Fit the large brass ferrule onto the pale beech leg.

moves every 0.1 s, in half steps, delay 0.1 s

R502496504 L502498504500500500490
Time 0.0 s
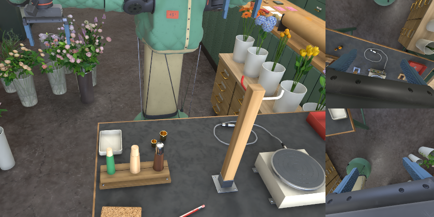C538 R406602467500600500403500477110e339587566 L574576489500600500597500523110e679539558

L495506496
L485518487498498499480
L471532475497492497500
L459544465495484496490
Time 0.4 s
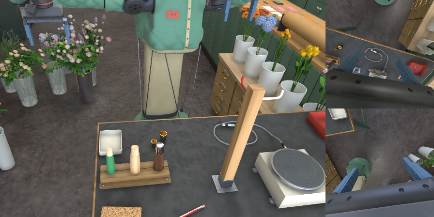C538 R406602467500600500403500477110e339587566 L571580486501600499597499526090e676540554

L451554456494476495500e445500445
L447558452492472493490e436496443
L444558452492470493500
L444558452492470493490
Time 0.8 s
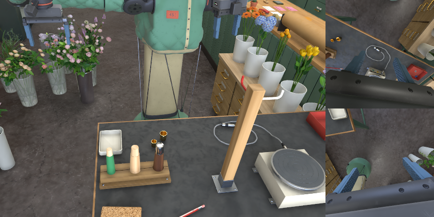C538 R406603467500600500403500477110e339587566 L560591476506600496591496542070e667539546

L445560450491470492500
R503496503 L445560448491470492490
L444560449492470493500e414510440
L444558452491470495500
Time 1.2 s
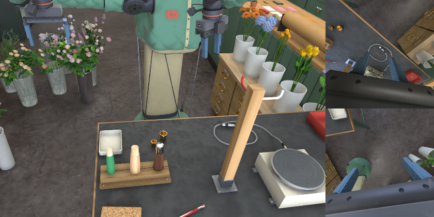C538 R406603467500600500403500477110e339587566 L546607463514599493577494564050e648540531

L444560452490470494500
L445562450491470492500
L445560450491470492500
L447560452491470492500
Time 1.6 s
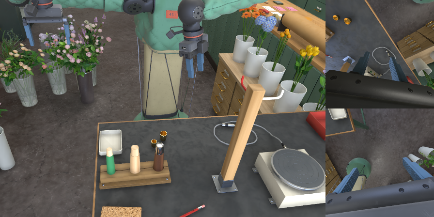C538 R406602467500600500403500477110e339587566 L535619453520598492562494578050e634543523

L445564453491468492500
L448566453491468492500e393540456
L450562454491468492500
L450564457491466492500
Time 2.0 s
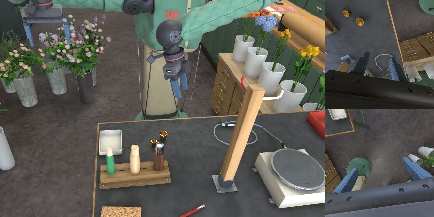C538 R406603467500600500403500477110e339587566 L523634441529596492541495591050e615549514

L453566460490468494500
L456570462490470494500
L460566466494478495500
L465564470497488497500
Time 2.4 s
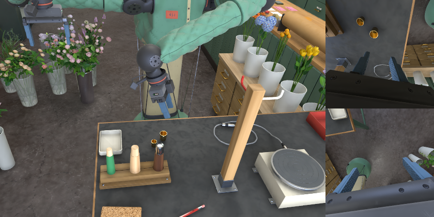C538 R406602467500600500403500477110e339586566 L513649432535593494519499598050e596559508

L476552479
L485538487
L492520493
L497506500
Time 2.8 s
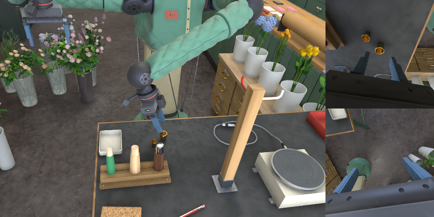C538 R406602467500600500403500477110e339586566 L508660428536593495515499599050e585569505

hold
hold
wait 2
L503496503
L506494505
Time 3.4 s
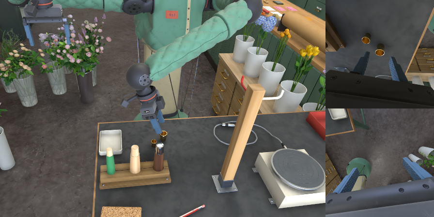C538 R406602467500600500403500477110e339586566 L507660427536593494516500599050e585569504

hold
hold
hold
L502506501
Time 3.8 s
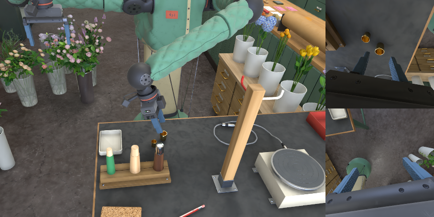C538 R406602467500600500403500477110e339586566 L508660428536593494516500599050e585569504

L504518501
L507526501
L513530500
L513526500
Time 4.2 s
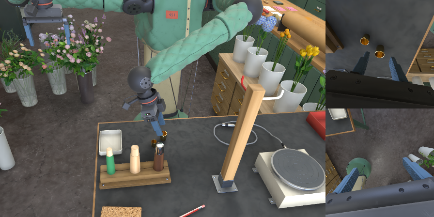C538 R406602467500600500403500477110e339586566 L509665427536593495516500599050e585572504

L511522502
L509514502
L506508502
L503502503
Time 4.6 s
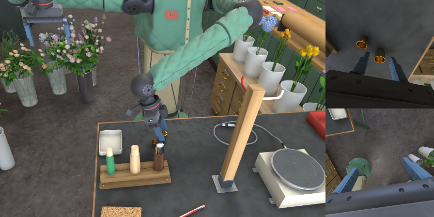C538 R406602467500600500403500477110e339586566 L511669427536593494516500599050e586574504

hold
L500498503498500499460
L500498503498500499460
L500496503500500500460
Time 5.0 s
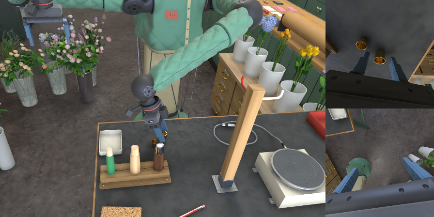C538 R406602467500600500403500477110e339586566 L511670427537593494516500599050e586575503

L503496503499500502463
hold
L503496503500500500500
hold
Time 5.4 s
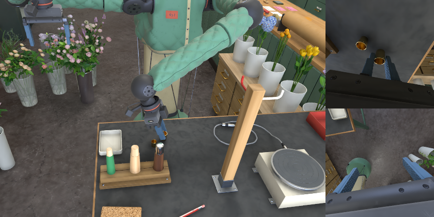C538 R406602467500600500403500477110e339586566 L511670427536593494516501599025e587575504

hold
hold
hold
R518496492500500497489 L500476503e480498502
R535498477501498493479 L500458500499498504500
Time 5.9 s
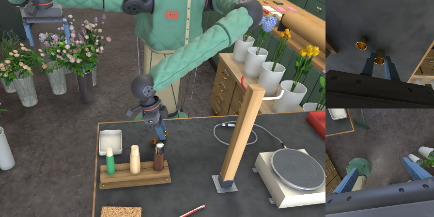C538 R407603466501600500403501477110e339586565 L511669427536593494516500599025e586573504

R553500466505494485500 L497448497495496515500
R562502458507492477483 L498452496492494525500
R566500451506492471500 L495454493490494531500
R567500447507490467489 L492454493490494533500
